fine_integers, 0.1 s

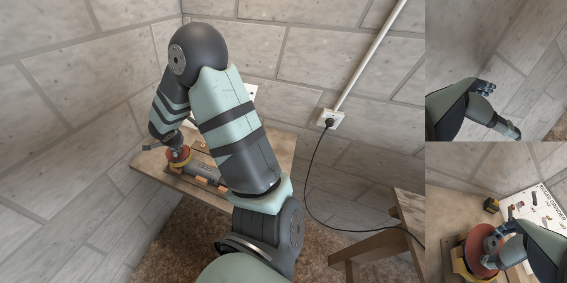R 472 -380 117, 0 0 -100, 60 -80 0, 41, tips 13 12 105, 20 66 105, 5 66 106, -8 34 55. L 519 133 254, 5 4 -100, -100 -2 -5, 81, tips 13 11 103, 18 -89 104, 3 -90 105, -10 -90 102. Base. Head -58 45. Camera 98 -69 629, 38 -60 -70, -84 -54 0
47238,-37966,11747,-29752,-10020,30,4144,1292,1226,10455,1998,6623,10509,506,6637,10552,-820,3383,5470,51855,13347,25377,-21986,21598,-95,8060,1276,1053,10325,1771,-8909,10423,336,-8959,10523,-1049,-9002,10214,0,0,0,-10049,7787

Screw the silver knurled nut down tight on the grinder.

47237,-38096,11664,-26513,-16801,41,4145,1282,1226,10455,1996,6601,10496,507,6591,10552,-823,3385,5492,51836,13233,25398,-21974,21584,-97,8060,1275,1051,10325,1770,-8910,10423,336,-8960,10523,-1050,-9004,10213,-18,11,-1,-10044,7787
